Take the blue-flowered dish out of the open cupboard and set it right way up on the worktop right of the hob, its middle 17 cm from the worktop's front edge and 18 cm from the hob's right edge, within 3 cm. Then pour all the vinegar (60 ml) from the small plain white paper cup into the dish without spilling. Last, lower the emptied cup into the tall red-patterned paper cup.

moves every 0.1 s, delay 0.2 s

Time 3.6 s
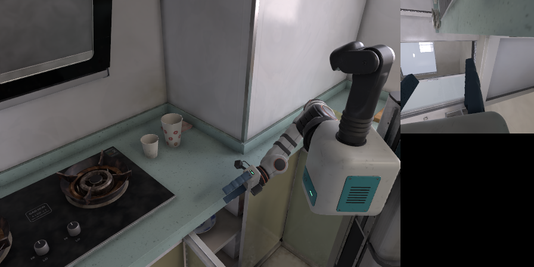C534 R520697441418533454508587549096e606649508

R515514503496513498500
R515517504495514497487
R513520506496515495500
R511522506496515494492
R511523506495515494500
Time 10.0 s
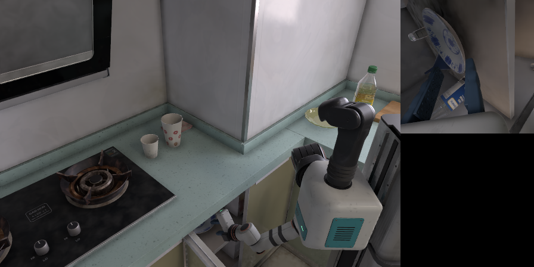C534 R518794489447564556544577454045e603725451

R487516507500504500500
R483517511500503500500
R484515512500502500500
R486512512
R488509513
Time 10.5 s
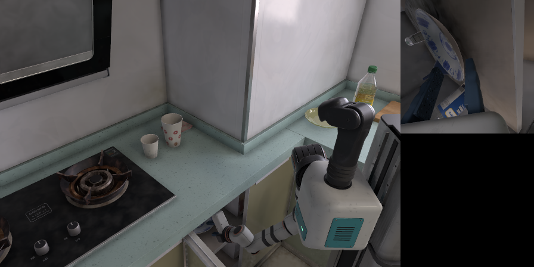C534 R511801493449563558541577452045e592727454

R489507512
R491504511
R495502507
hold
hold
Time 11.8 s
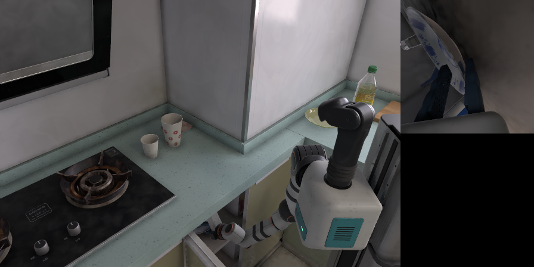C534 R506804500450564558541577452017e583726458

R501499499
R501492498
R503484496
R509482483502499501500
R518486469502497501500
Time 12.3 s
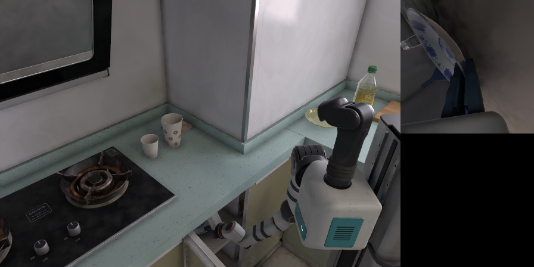C534 R506802499450565558542576451004e585727458

R528492465501491501500
R534497467501486501500
R536500470501484501500
R536501472500483500500
R536500473500484500500
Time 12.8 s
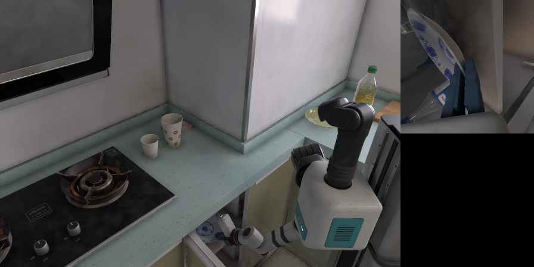C534 R520797483441563550548578459005e604725451

R535500474500486500500
R535500476500487500500
R536500478499488500500
R538501479499490500500
R541501480500491500500
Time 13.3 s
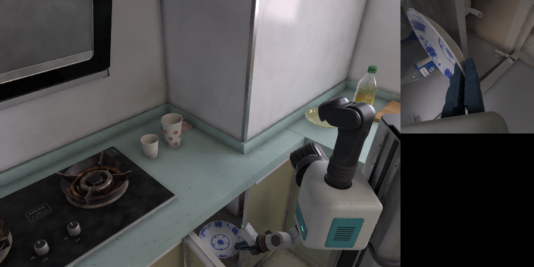C534 R542797468429563530558577476005e625713456

R544501485500492500500
R548502490499493499500
R550502492499494499500
R550502493500495500500
R548503495500497500500
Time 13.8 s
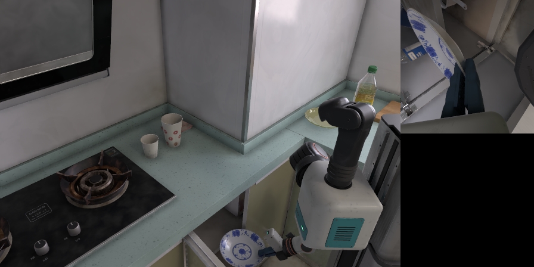C534 R565797461425564520561577483004e634705459

R545503497500498500500
R535502497
R523500497500499499500
R511500498
hold
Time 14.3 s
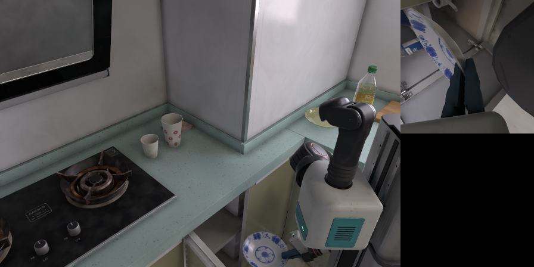C534 R588798459425563517562577486004e639698459

hold
hold
R500498499500500502500
R500497499
R500494500e500495500
R499490500e500491501
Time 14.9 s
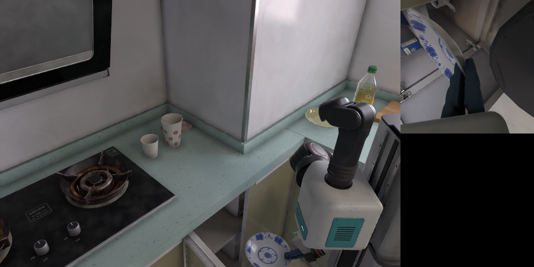C534 R589798459425564516562577486004e640697459

R499487500e500487500
R500484500e500484500
R500480499e500481500
R499477499e501478500
R499474499e503476501
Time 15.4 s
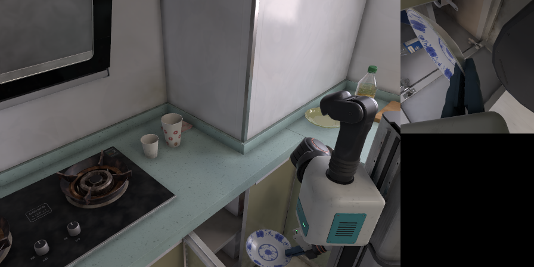C534 R590791459425564516562577486004e640690459

R500477500e502478501
R500481500e500482500
R499482499e499482500
R499480499e500481500
R499481499e500481500
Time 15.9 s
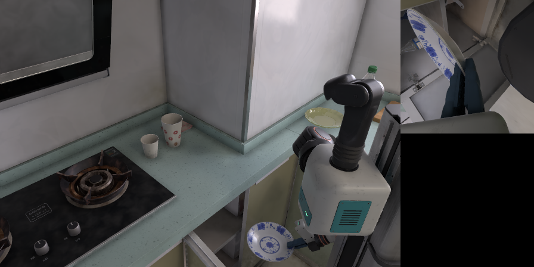C534 R590779459425564516562577486004e641678459

R499482500e499483500
R499480500e500481500
R499480499e500480500
R500481499e500481500
R500481499e500482500
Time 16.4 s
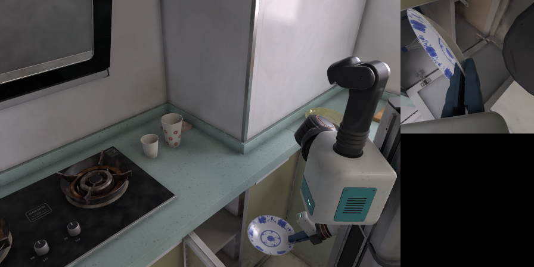C534 R589769459425564516562577486004e641667459

R499482500e499483500
R499480500e500481500
R499481499e500481500
R499482499e500482500
R499482499e499483500
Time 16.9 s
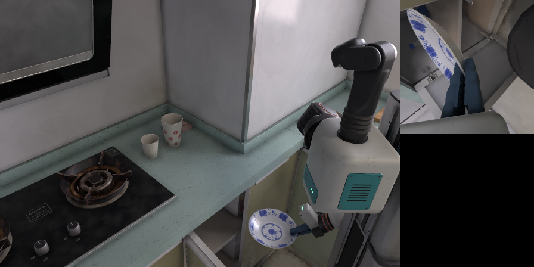C534 R590760459425564516562577486004e641659460

R500480499e500480500
R499479499e500480500
R499480500e500480500
R499480500e500481500
R499480499e500481500
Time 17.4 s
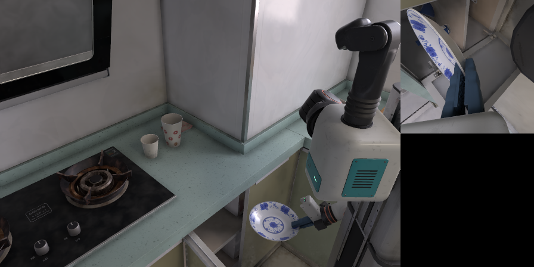C534 R590748459425564516562577486004e641647459

R499481499e500481500
R500481499e500482500
R500482500e500482500
R499482500e499482500
R499481499e499481500
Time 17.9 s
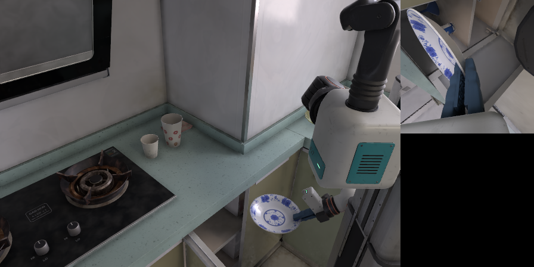C534 R590738459425564516562577486004e641637459

R499479499e500480500
R499480499501500501500e500480500
R499480499e500480500
R499479499e500480500
R499480499e500480501
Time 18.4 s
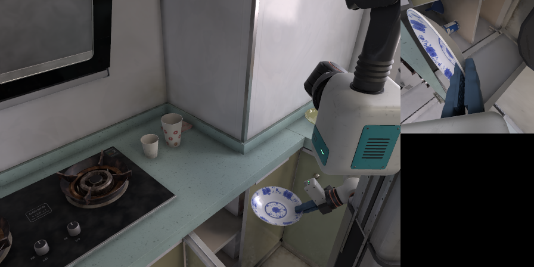C534 R590729459425564516562577486004e641628459

R499481499e500482501
R499482499e500482501
R499482500e500482501
R499482500e499483501
R499485499e498484500
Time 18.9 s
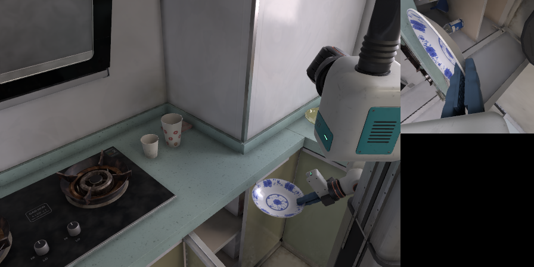C534 R590718459425564516562577487004e641618459

R499488499e496488499
R499492499e497492500
R499495499
hold
hold
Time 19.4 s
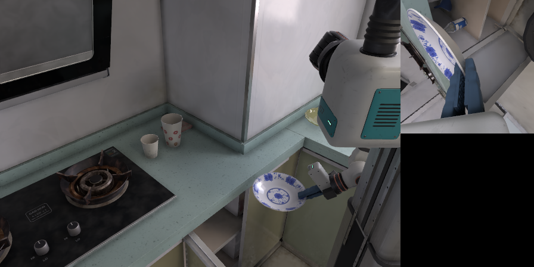C534 R590711459424563516562577487004e640611459

hold
R490494497500497502500
R479489494501495502500
R467486492501495501500
R458484491500495501500
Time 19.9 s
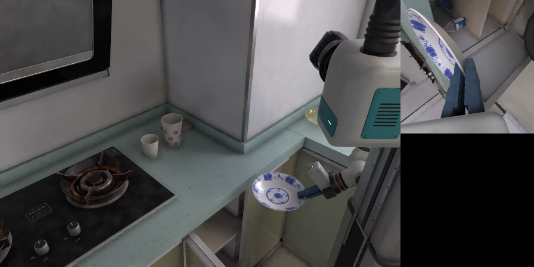C534 R588710458424563515562578488004e640610460

R455481492
R457478494500500502500
R464479499500504502500
R472482506500507502500
R476487512501509502500
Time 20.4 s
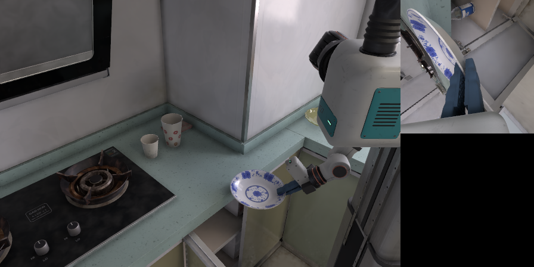C534 R565701455424564511564577491004e640610461

R478492517501511502500
R478495521501512502500
R478497523501513501500
R477498524501513501500
R476499525501512502500
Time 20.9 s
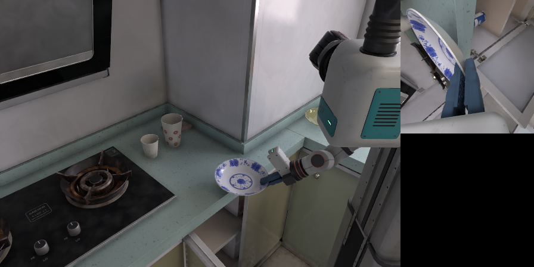C534 R552696463427564525560577479004e637615456

R474500525502511502500
R472500525502511501500
R467500525501509501500
R462499523501506501500
R459499520
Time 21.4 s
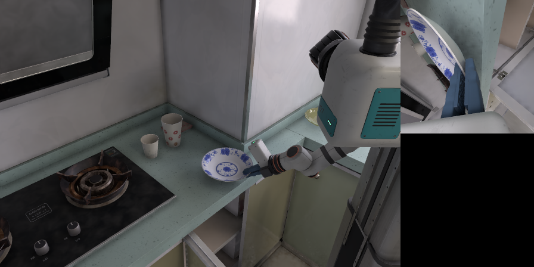C534 R538697478434564539554577466004e627626453

R459501516502500501500
R468504510502498501500
R479507505501498501500
R490510502501498501500
R498510500
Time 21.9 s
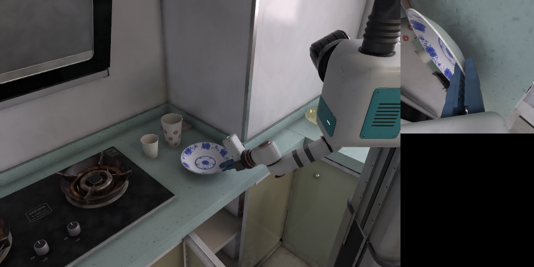C534 R519699486434564541554577466004e614634456

R500506499
hold
hold
R500498499
hold
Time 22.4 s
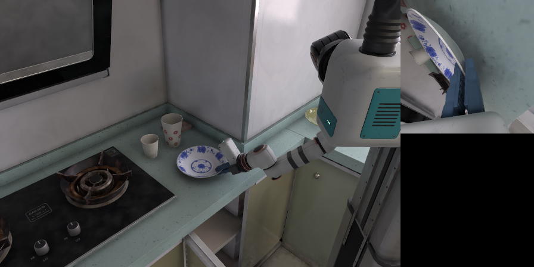C534 R517704487433563540554577467004e610635457

hold
hold
R499497499
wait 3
R500498499500500499539
hold
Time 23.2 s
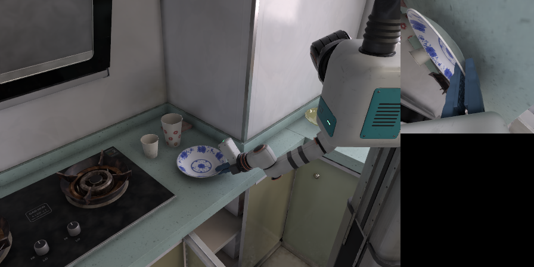C534 R517703487434563540554577467004e610635457

R499498499
R499499499501500501500
hold
hold
R504496497
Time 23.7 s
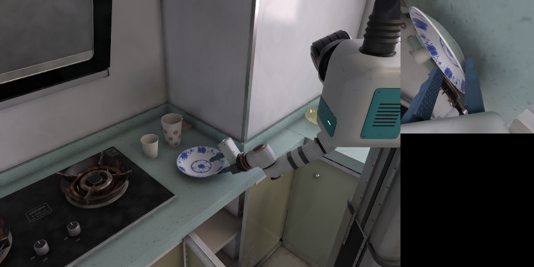C534 R517703487434564540555577467045e610635457

R512491492
R517484488500500500512
R519477488501500500500
R508476495505499498519
R488480507511496496500
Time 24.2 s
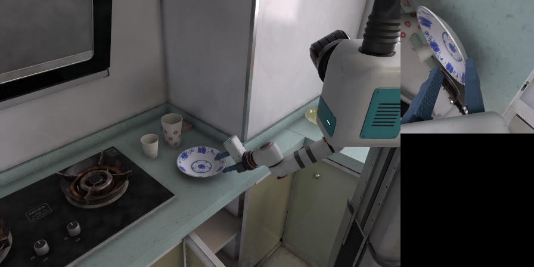C534 R524696483434563540555577468052e618632453

R473482514515494494508
R469481516516494493500
R470479515516495492509
R471477513515495492500
R471475512514495491509
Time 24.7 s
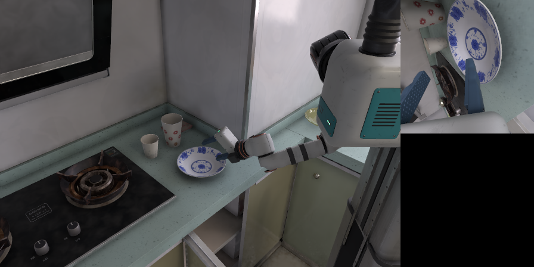C534 R513686489436560548564576491077e613634453

R471474512514494490500
R471474511514494489505
R471474511514495488500
R471473510513495488500
R472472509512494488500
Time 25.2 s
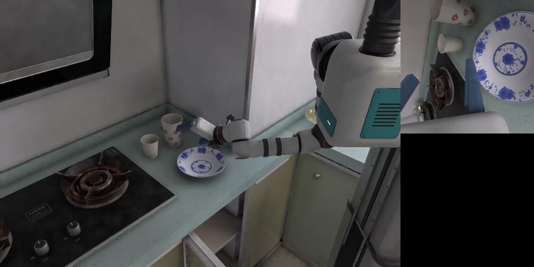C534 R497673496442557558577561518096e596639453

R473472509512494487500
R473472509511494487500
R474471509510494487500
R475470508510493487500
R476471508510493486500
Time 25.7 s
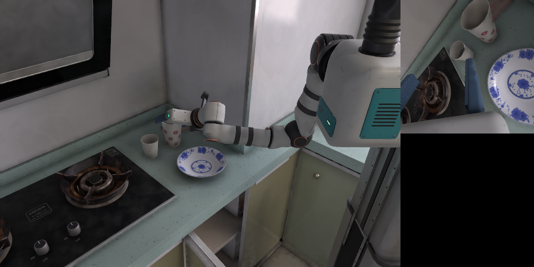C534 R480656503451557565587530539096e571638455

R477471508510494486500
R481475506508495489500
R486481503505496492500
R493488502503497495500
R498494500
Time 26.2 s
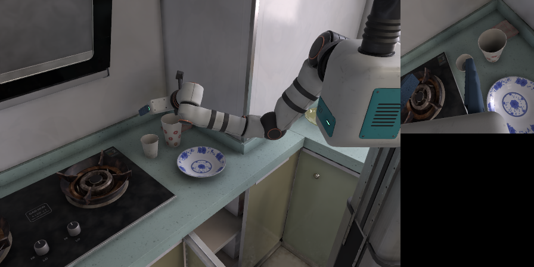C534 R468643507457557570586503551096e555633455

hold
hold
hold
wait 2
R502500499
hold
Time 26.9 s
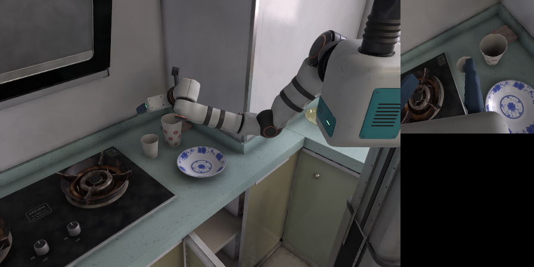C534 R467641507457558570585500552096e552631456

hold
hold
R501501499
R501505499e501505500
R501511499e500512500
R501517499e500518500
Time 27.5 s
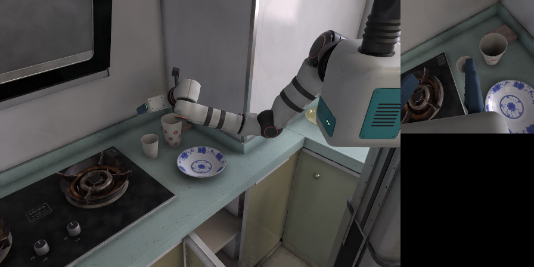C534 R467643507457558570585500552096e553632456

R501521499e501520500
R501524499e501520500
R501522498e501520500
R501519498e500520500
R501518499e500520501
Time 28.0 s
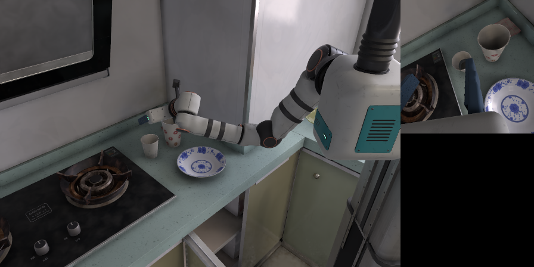C534 R467654507457558570585500552096e553640456

R501519499e500520501
R501519499e500520501
R501520499e500520500
R500519499e500520501
R500520499e500520500
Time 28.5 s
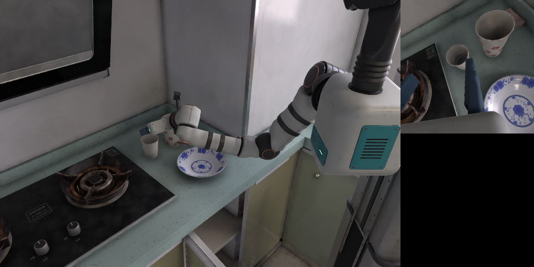C534 R467665507457558570585500552096e553652456

R501519499e500520501
R501518499e500520501
R501519499e500520501
R501519499e500520500
R501516499e499519501
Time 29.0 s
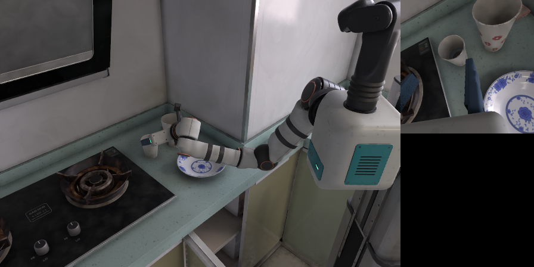C534 R467676507457558570585500552096e553663456

R501510499e498517501
R501504499
hold
hold
hold
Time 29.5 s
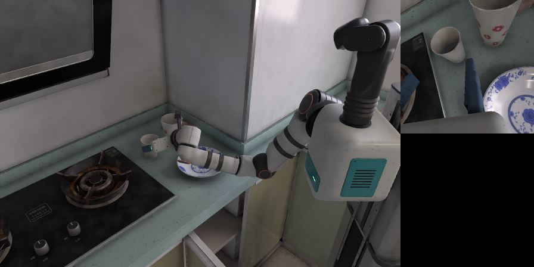C534 R467682507457558570585500552096e553672456

hold
R494506505
R488512512501500500500
R485518519
R486522523
R488520522
